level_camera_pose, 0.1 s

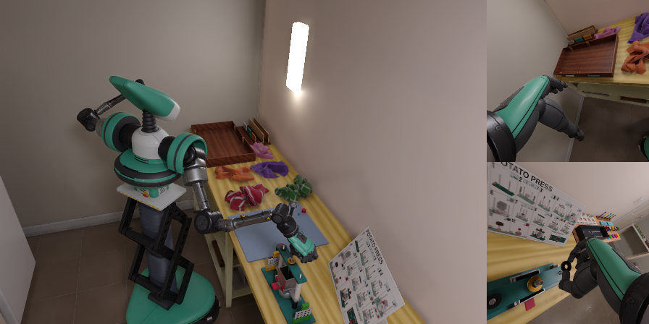R 261 955 879, -1 100 1, 90 1 -44, 9, tips 18 30 106, 18 63 108, 6 44 65, -10 42 58, -22 41 53. L -469 794 1835, 0 100 0, -50 0 -87, 96, tips 15 12 123, 21 -106 124, 4 -106 125, -13 -107 122, -28 -104 102. Base. Camera 2044, 2 52 86, 100 -4 0
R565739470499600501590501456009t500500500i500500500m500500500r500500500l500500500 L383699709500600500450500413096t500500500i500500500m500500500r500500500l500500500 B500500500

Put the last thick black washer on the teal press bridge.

R565745464500600500590500456000t500502499i501496498r500500501
